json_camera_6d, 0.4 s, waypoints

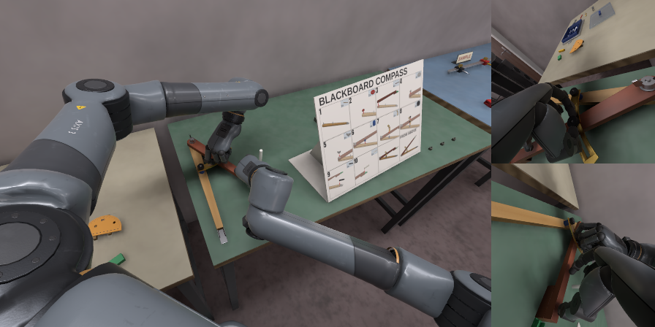R 32 45 656, 34 24 91, -69 -59 42, 35, tips 17 11 124, 27 82 125, 6 44 75, -13 40 67. L -81 -11 727, 1 66 75, 53 -64 56, 6, tips 16 -29 107, 25 -59 109, 6 -45 63, -14 -43 57. Base. Head 25 49. Camera 571, 0 -66 -75
{"right": {"position": [0.032, 0.045, 0.656], "rotation": [-0.633, 0.774, 0.034, -0.694, -0.586, 0.419], "gripper": 0.035, "thumb": [0.017, 0.011, 0.124], "index": [0.027, 0.082, 0.125], "middle": [0.006, 0.044, 0.075], "ring": [-0.013, 0.040, 0.067]}, "left": {"position": [-0.081, -0.011, 0.727], "rotation": [-0.850, -0.391, 0.354, 0.527, -0.642, 0.556], "gripper": 0.006, "thumb": [0.016, -0.029, 0.107], "index": [0.025, -0.059, 0.109], "middle": [0.006, -0.045, 0.063], "ring": [-0.014, -0.043, 0.057]}, "base": [0.000, 0.000, 0.000], "head": [0.433, 0.850]}

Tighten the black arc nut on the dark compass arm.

{"right": {"position": [0.035, 0.052, 0.666], "rotation": [-0.639, 0.769, 0.028, -0.690, -0.588, 0.422], "gripper": 0.035, "thumb": [0.024, 0.012, 0.124], "index": [0.027, 0.083, 0.125], "middle": [0.006, 0.044, 0.075], "ring": [-0.013, 0.041, 0.067]}, "left": {"position": [-0.082, -0.010, 0.729], "rotation": [-0.849, -0.395, 0.352, 0.529, -0.639, 0.558], "gripper": 0.014, "thumb": [0.016, -0.023, 0.108], "index": [0.026, -0.065, 0.109], "middle": [0.006, -0.045, 0.065], "ring": [-0.013, -0.042, 0.059]}, "base": [0.000, 0.000, 0.000], "head": [0.432, 0.850]}
